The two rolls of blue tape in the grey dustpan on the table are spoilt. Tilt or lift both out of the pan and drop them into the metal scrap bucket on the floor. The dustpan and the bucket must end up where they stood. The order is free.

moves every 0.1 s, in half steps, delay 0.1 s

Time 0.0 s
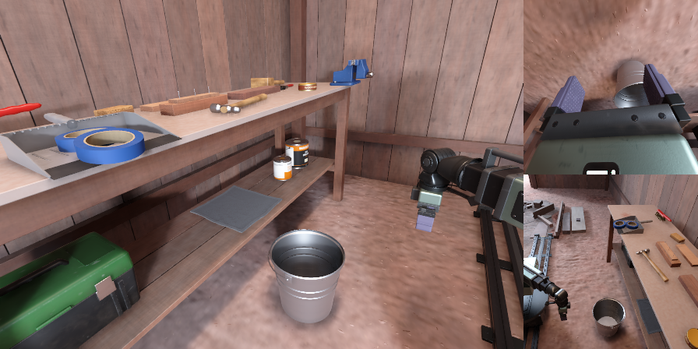C523 R618617420500600500443500418094e623568395

hold
R500498500
R500494500
R500486500e500486500
R500478500e500478500
R500472500e500472500
R500466500e500466500
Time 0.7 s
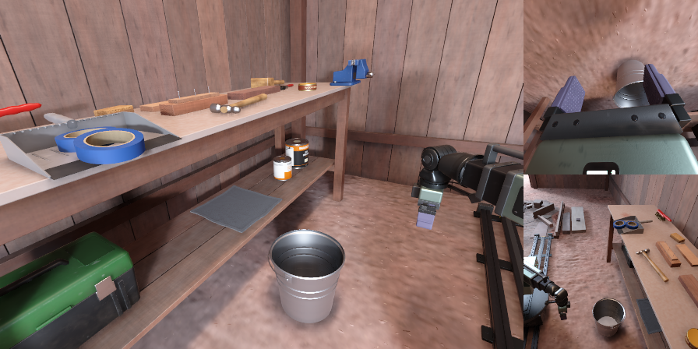C523 R618612420500600500443500418094e623564395

R500458500e500460500
R500452500e500456500
R500448500e500456500
R500444500e500456500
R500444500e500456500
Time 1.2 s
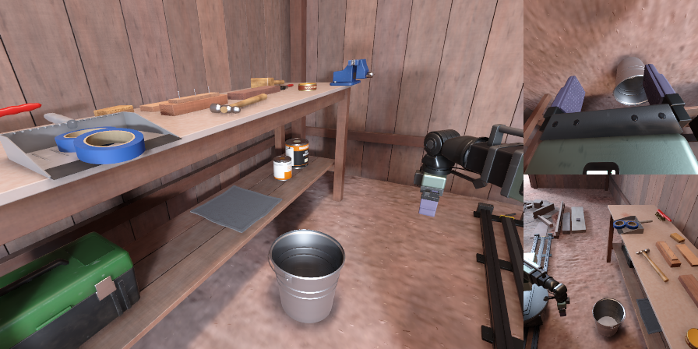C523 R618600420500600500443500418094e623552395

R500444500e500456500
R500442500e500456500
R500444500e500456500
R500444500e500456500
R500442500e500456500
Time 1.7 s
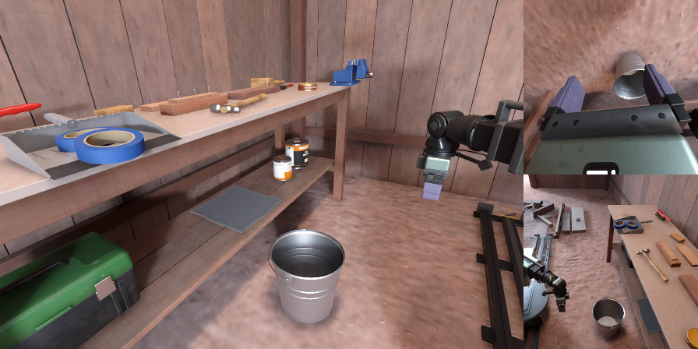C523 R618589420500600500443500418094e623539395

R500442500e500456500
R500444500e500456500
R500444500e500456500
R500444500e500456500
R500444500e500456500
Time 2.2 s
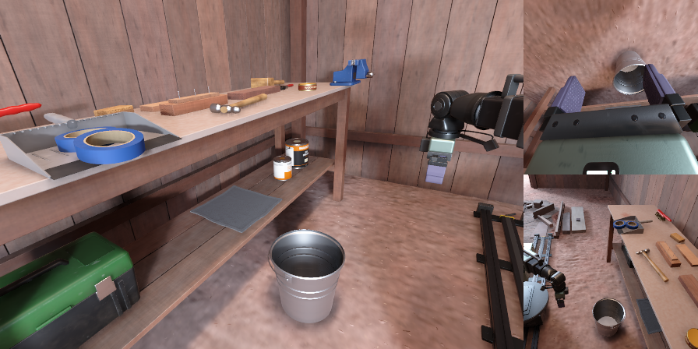C523 R618577420500600500443500418094e623527395

R500442500e500456500
R500442500e500456500
R500442500e500456500
R500444500e500456500
R500444500e500456500
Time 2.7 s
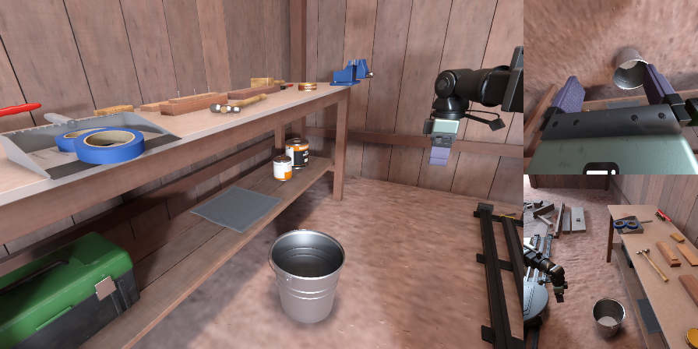C523 R618564420500600500443500418094e623514395

R500444500e500456500
R500442500e500456500
R500442500e500456500
R500444500e500456500
R500444500e500456500
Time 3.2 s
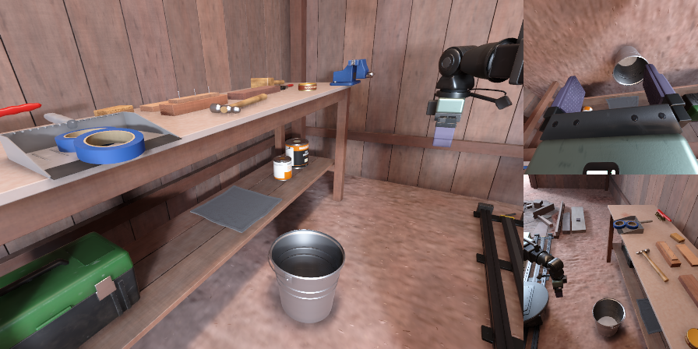C523 R618552420500600500443500418094e623502395

R500444500e500456500
R500444500e500456500
R500444500e500456500
R500444500e500456500
R500444500e500456500
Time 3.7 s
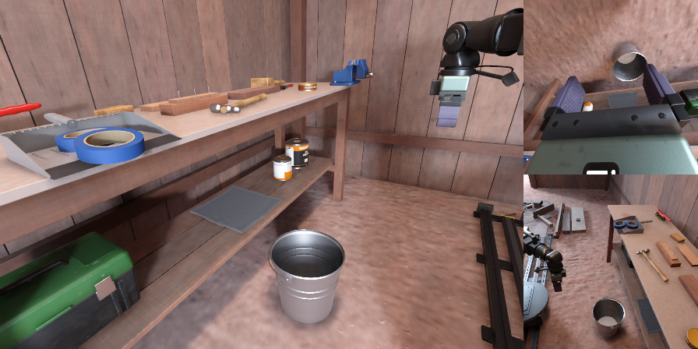C523 R618539420500600500443500418094e623489395

R500444500e500456500
R500446500e500456500
R500452500e500456500
R500460500e500460500
R500472500e500472500
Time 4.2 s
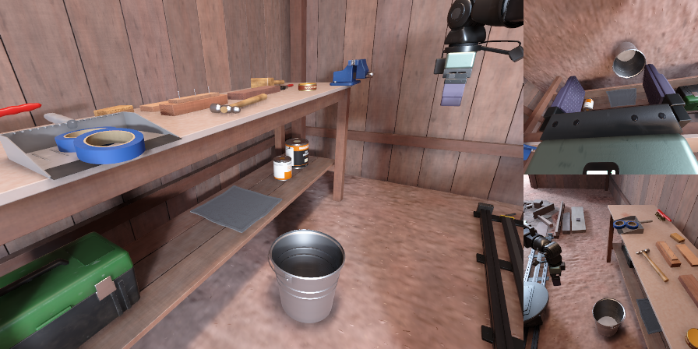C523 R618526420500600500443500418094e623477395

R500484500e500484500
R500492500e500492500
hold
hold
R483500493503492500460
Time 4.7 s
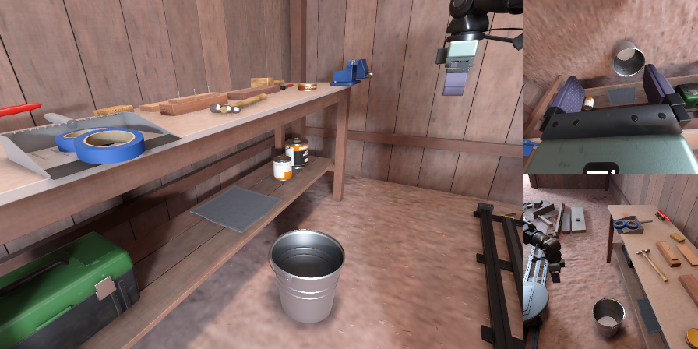C523 R618524420500600500443500418094e623475395

R464500486506484500460
R443500478508474501460
R427498471511464501500
R413498464511458501468
R406498462513454502500
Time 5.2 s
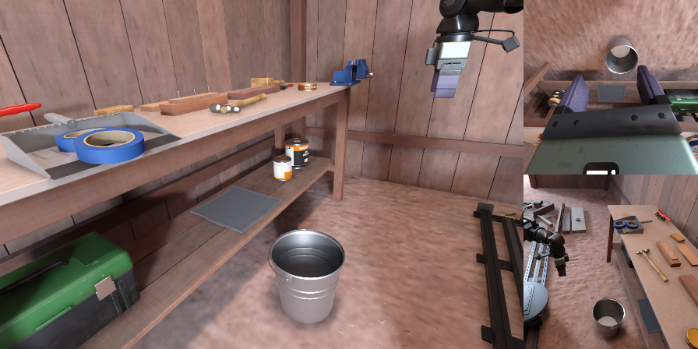C523 R601523413499600508467508406055e610475386

R401498462514452501500
R399498460515450503500
R399496460514450504500
R401496462514452504500
R399494463514452504500
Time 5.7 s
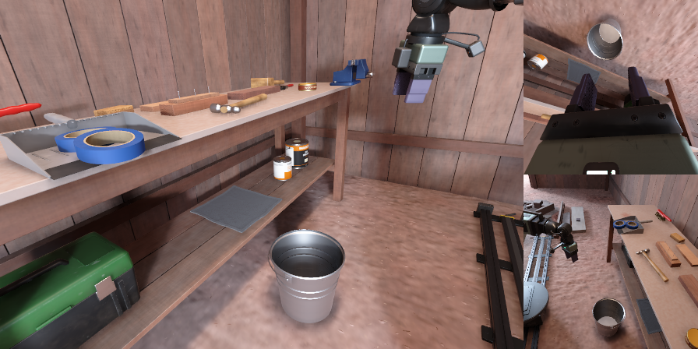C523 R577522404492598519508519402051e593475373

R398494462515450503500
R396494463515452503500
R396494463514452504500
R398492464515452503500
R398490464517452504500
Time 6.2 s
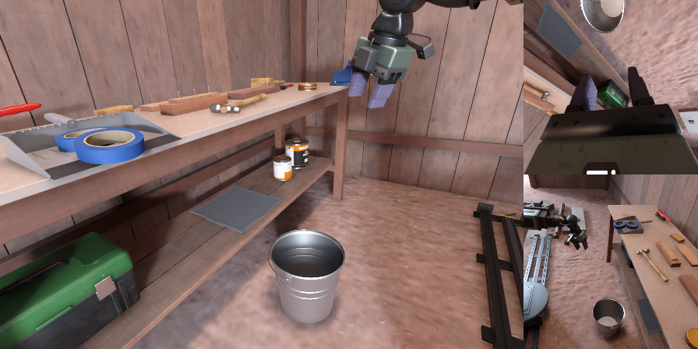C523 R549521393480594527549533419051e575475363

R396490466517454504500
R396490466517454501500
R396490466517454501500
R396488466518454503500
R395488467520456501500
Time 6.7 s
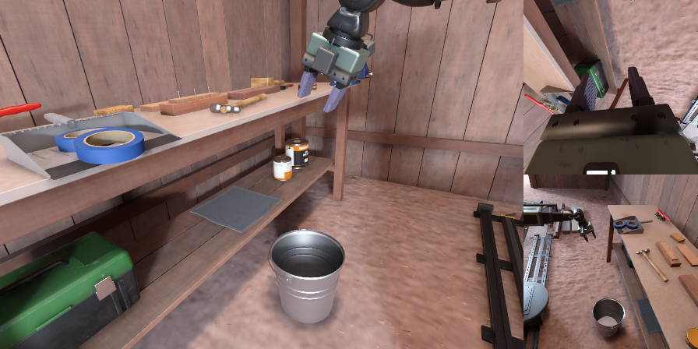C523 R518518383465589531579545458051e556475355

R394488470520456501500
R396486471523456502500
R396486471523456502500
R394486473524456500500
R391486475526454499500
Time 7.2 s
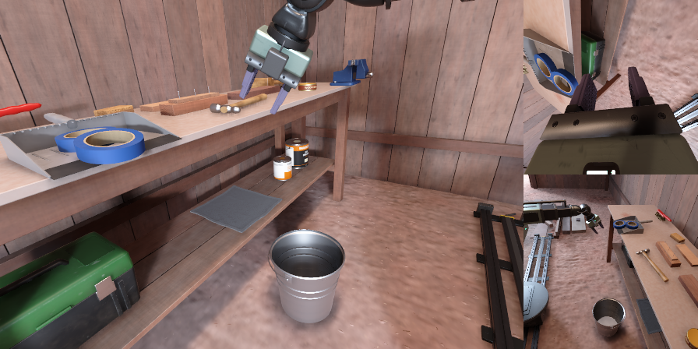C523 R492515375454583532587549498051e536475349

R392486477529454496500
R394486481531454497500
R392484485534452494500
R391484491537452494500
R398488498540452492500
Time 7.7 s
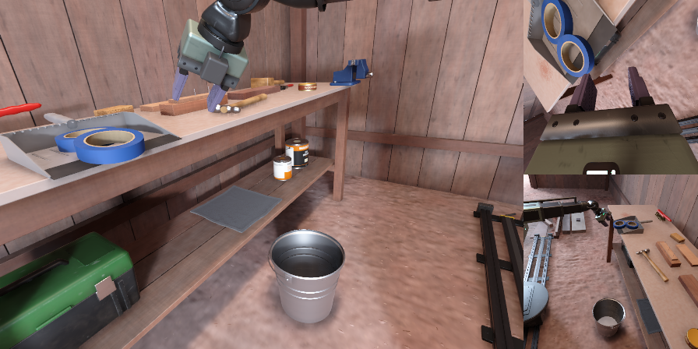C523 R463512370444576532579538549051e512475346

R409490505541452489500
R425492512539458487500
R442492516534466487500
R461496516525474489500
R476496512518482493500
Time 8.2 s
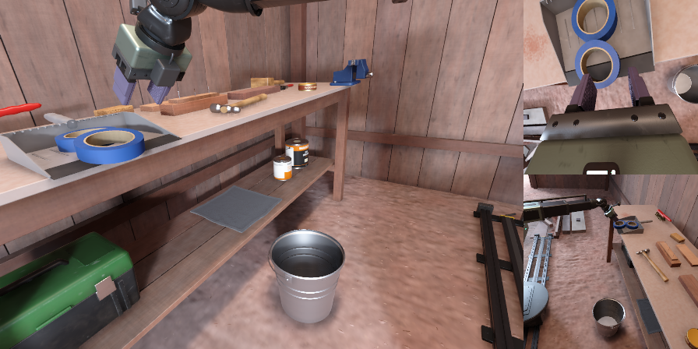C523 R443510372439571535555507583051e495475348

R491498508510492496500
R497500503
hold
hold
hold
R500510500e501512502
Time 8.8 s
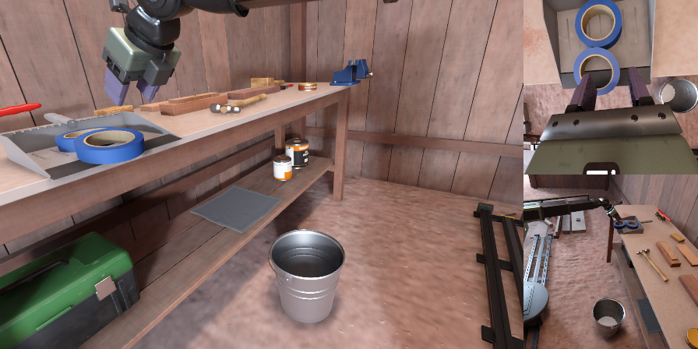C523 R440509373439571536551500586051e494475349

R500526500e501528502
R500538500e501538502
R500534500e500534500
R500520500e500522500
hold
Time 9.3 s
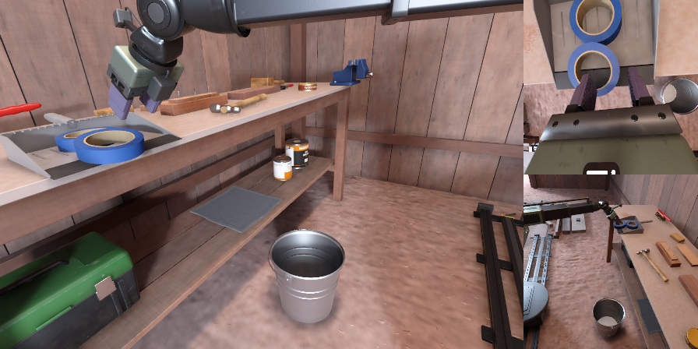C523 R440516373439571536551500586051e494482349

hold
hold
hold
R488506510499500496500
R474512522496500493500
R467512526495500494500
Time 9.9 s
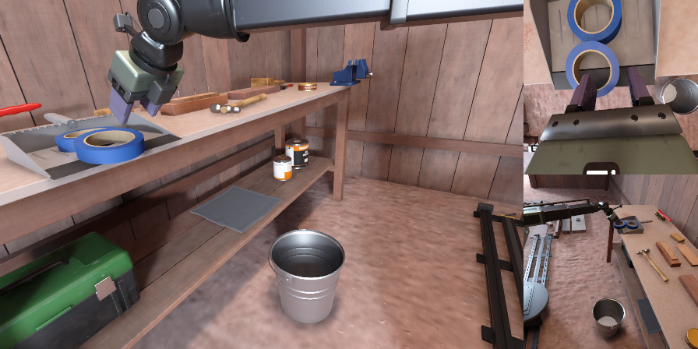C523 R439517374441572535551499586051e490482351

R470506523496500495500
R481502514
hold
hold
hold
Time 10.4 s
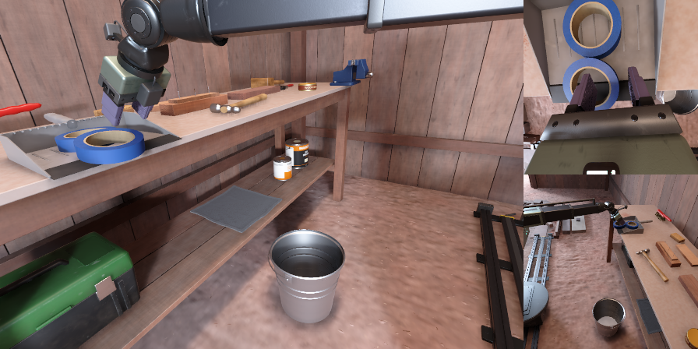C523 R434519378442575534551500586051e485482355

hold
R500504500
R500518500e498516501
R500534500e500532503
R500544500e498542501
R500542500e498540501
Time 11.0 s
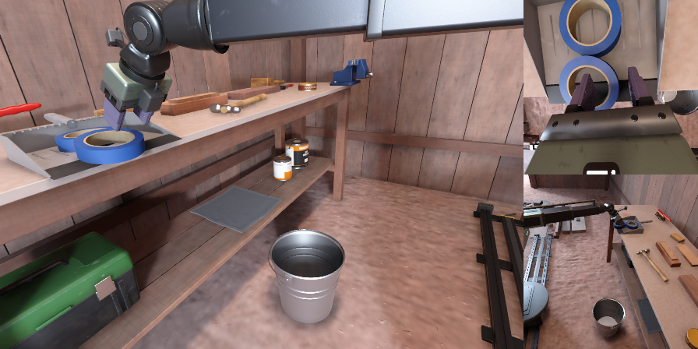C523 R434525378443575534551500586051e485489355

R500530500e498528501
hold
hold
R500498500500500500460
R500500500500500500460
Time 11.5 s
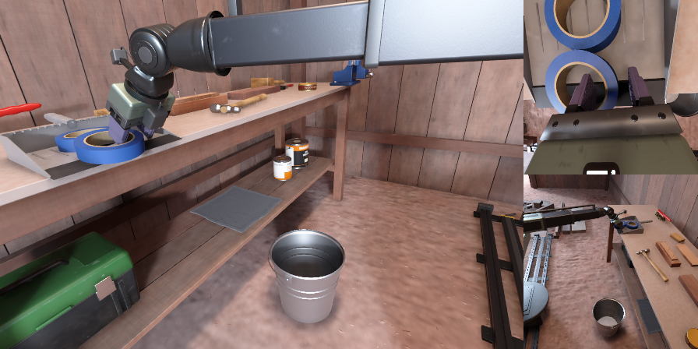C523 R434529378443575534551500586051e485492355

R500500500500500500460
R500500500500500500460
R500500500500500500469
hold
hold
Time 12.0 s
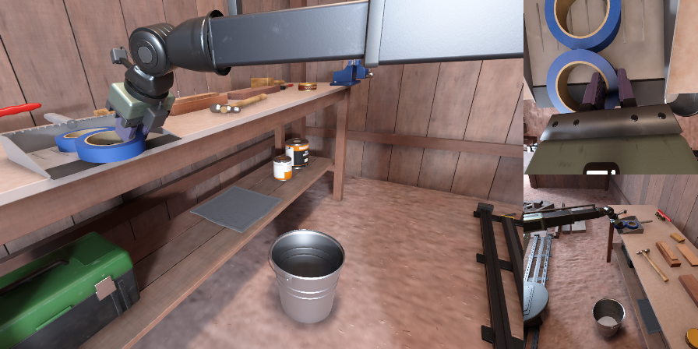C523 R434529379443575534551500586023e485492355

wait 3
R500498500
R500488500e500488503
R500472500e500472503
R500458500e501462502
R500452500e503456500
R500458500e500456500
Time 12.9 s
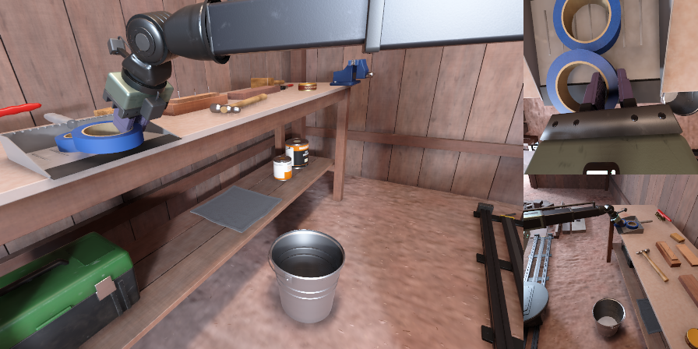C523 R433522379443575534551500586023e485484355

R500472500e500472500
hold
hold
hold
hold
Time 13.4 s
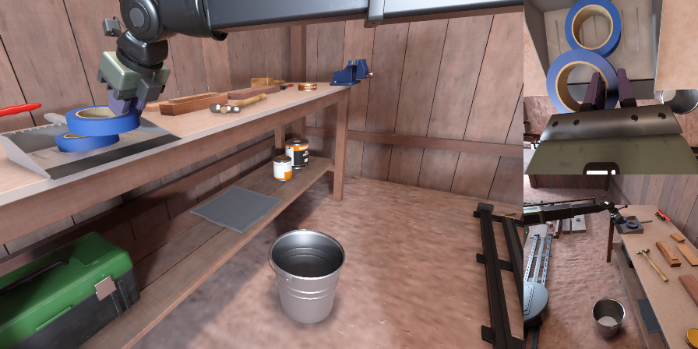C523 R433517379443575534551500586023e485481355

R521500487500498500500
R546500476
R576498471
R595500476
R606500491499502498500
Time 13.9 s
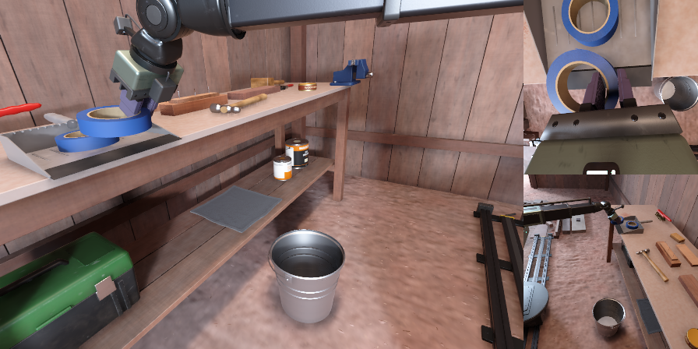C523 R449517373442574533550500587023e501481350

R606500509499506498500
R604502529499510498500
R602502541497512497500
R597506554497514497500
R593504562497516497500
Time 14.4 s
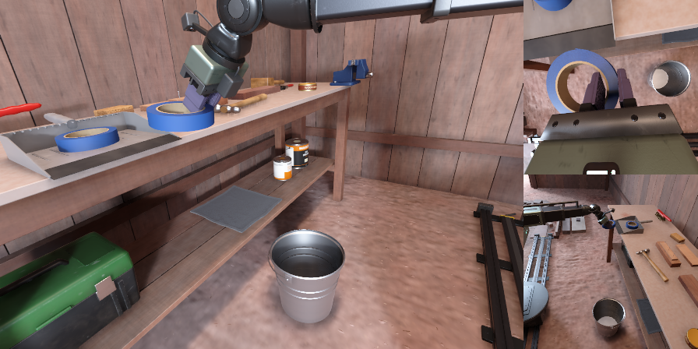C523 R477518381446576537557500582023e526481354

R589504569497516497500
R583504574500518497500
R579504579500520497500
R579504582497520497500
R576502585497520497500
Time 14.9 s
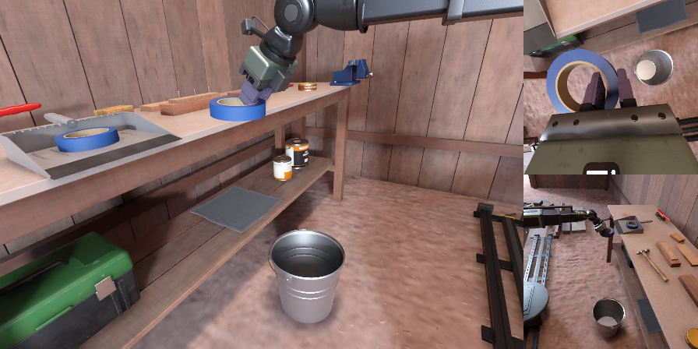C523 R498519399454577543569500573023e543481367

R572502586497520497500
R569502589499520498500
R569502591499520498500
R567502593499520498500
R566502594499520498500
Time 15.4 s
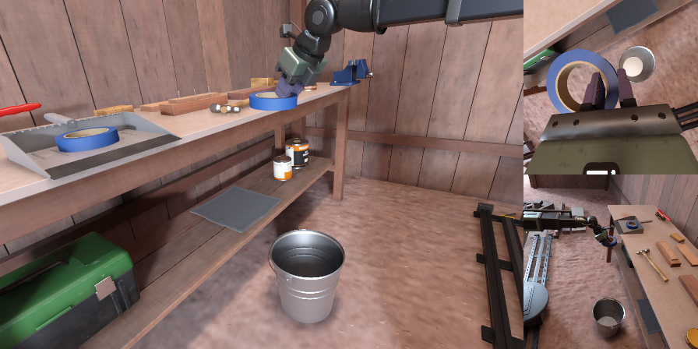C523 R519519425464579549582501558023e555481384

R563502594500520497500
R563500594502520499500
R561500595500518500500
R557500593500518500500
R547500578500514500500
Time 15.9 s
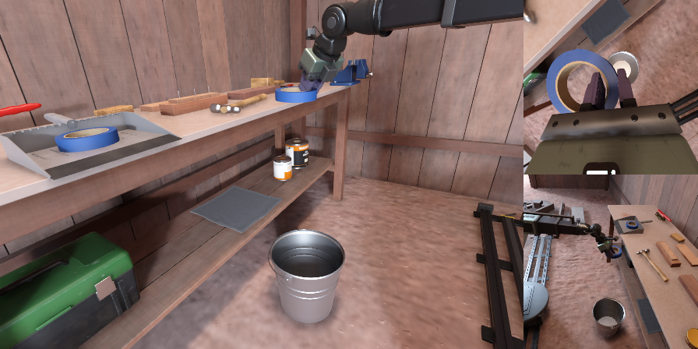C523 R535520448473580554590500544023e564481404

R533500556500510500500
R516500531
hold
hold
hold
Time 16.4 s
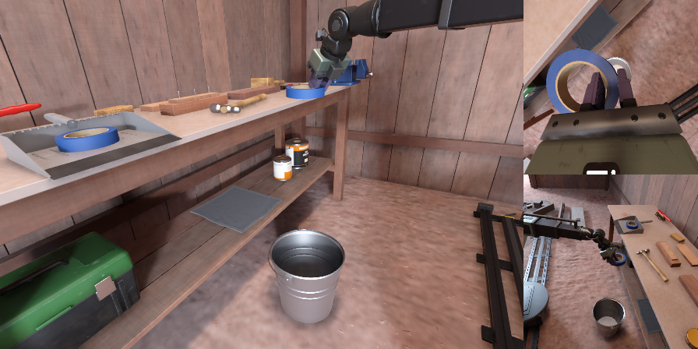C523 R541520458477580555592500539023e567481411

R500500500
hold
R500504500
R500510500e499510498
R500516500e499516498
R500522500e499524498
R500528500e499530498
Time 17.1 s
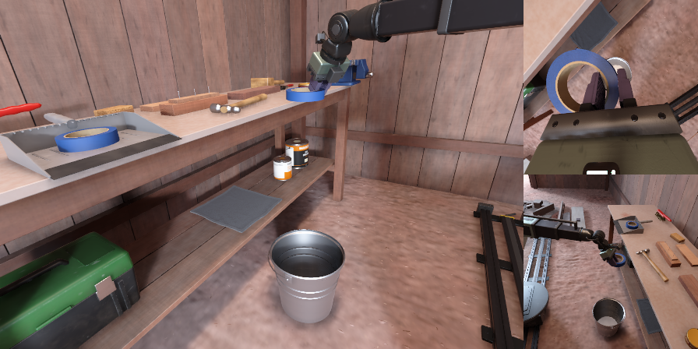C523 R541523458477580555592500539023e567484411

R500536500e499536498
R500542500e499540498
R500546500e498544501
R500552500e497544503
R500554500e497544503
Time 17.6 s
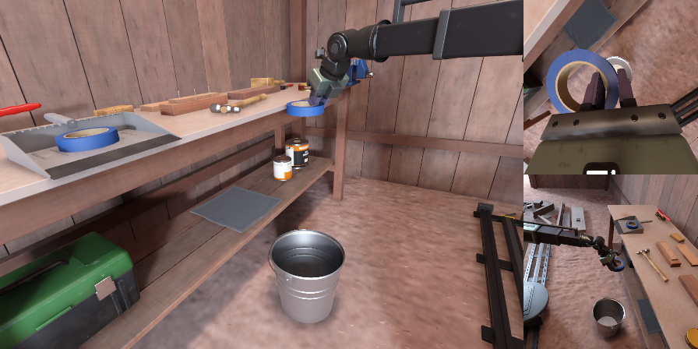C523 R541536458477581555592500539023e566495411

R500552500e498544501
R500552500e498544501
R500552500e498544501
R500554500e498544501
R502552499e499544498
